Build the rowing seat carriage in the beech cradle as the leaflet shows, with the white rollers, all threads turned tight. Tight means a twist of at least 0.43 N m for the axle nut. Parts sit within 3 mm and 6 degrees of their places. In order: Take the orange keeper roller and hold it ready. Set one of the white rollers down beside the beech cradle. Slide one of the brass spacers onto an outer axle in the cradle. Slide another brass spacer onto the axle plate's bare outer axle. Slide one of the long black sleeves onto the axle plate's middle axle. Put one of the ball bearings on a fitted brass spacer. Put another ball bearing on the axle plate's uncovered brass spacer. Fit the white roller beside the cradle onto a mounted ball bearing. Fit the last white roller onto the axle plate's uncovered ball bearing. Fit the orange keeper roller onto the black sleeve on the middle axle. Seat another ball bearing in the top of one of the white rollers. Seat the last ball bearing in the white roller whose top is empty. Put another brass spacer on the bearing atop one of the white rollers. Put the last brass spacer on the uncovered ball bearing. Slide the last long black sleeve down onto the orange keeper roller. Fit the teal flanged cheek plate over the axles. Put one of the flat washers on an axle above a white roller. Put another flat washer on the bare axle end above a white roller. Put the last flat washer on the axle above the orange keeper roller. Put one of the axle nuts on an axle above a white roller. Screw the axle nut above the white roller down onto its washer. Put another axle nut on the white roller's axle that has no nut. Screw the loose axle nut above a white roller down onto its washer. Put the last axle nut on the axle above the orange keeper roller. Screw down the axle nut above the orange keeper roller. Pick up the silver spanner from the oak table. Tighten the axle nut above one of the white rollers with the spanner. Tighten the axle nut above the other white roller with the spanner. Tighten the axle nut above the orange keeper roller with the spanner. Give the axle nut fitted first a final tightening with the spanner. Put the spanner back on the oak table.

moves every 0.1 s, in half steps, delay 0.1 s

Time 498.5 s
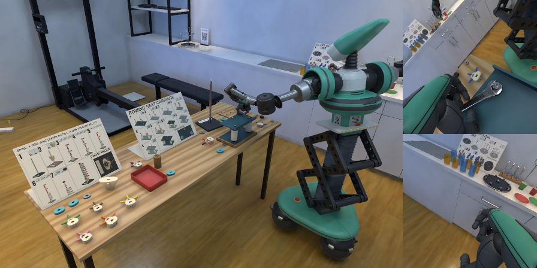C529 R758687786471594518553500585034t516513610i515580610m506544574r490540566l479539560e822625701 L574699682500600500413500451009t517470606i518435608m506457574r490460566l479461560e590645601

hold
hold
Lt501500501
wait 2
L500500498500500498500
Lt500498501i500503500
L500500500t500495501i500505500
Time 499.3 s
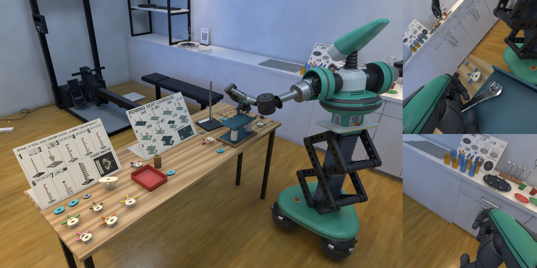C529 R758687786471594518553500585034t516513610i515580610m506544574r490540566l479539560e822625701 L574699682500600500413500451009t517471606i518435608m506457574r490460566l479461560e590645601

L500500500t500496500i501505500
Lt500497500i500501499
Lt500498500i500500499
hold
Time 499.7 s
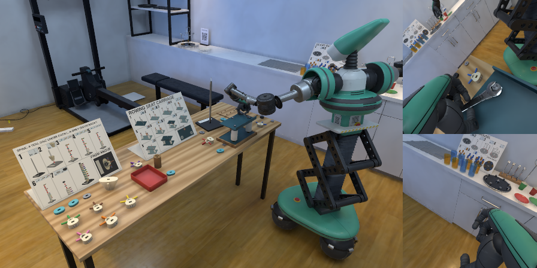C529 R758688786471594518553500585034t516513610i515580610m506544574r490540566l479539560e822625701 L574699682500600500413500451004t517466606i518437608m506457574r490460566l479461560e590645601

Lt500498500
Lt500498500
hold
Lt500498500
hold
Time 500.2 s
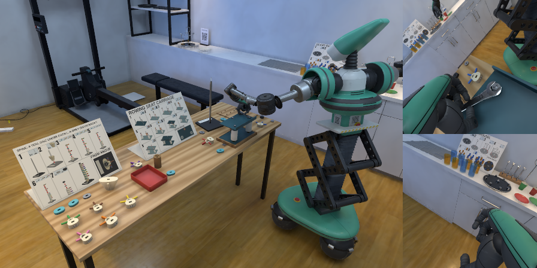C529 R758687786471594518553500585034t516513610i515580610m506544574r490540566l479539560e822625701 L574699682500600500413500451002t517464606i518437608m506457574r490460566l479461560e590645601

hold
Lt500502500i500502499
Lt501500499i501505498m500500498r500500498l500499498
Lt501497498i501507497m501500497r500500497l501500497
Lt501497498m501500497l501500497
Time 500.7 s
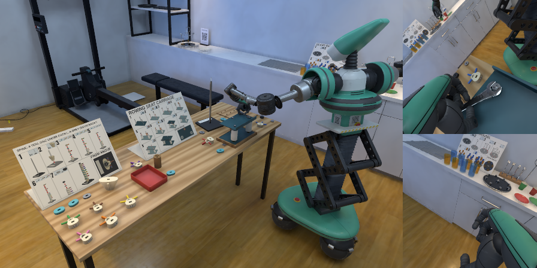C529 R758688786471594518553500585034t516513610i515580610m506544574r490540566l479539560e822625701 L574699682500600500413500451001t518463605i518438608m506457572r490460564l479461558e590645601

Lt500496498m500500497r500500497l501499497
Li501506497m500500497r500500497l501500497
Lt500497499m500500497l500500498
Lm500500497r500500497l500500498
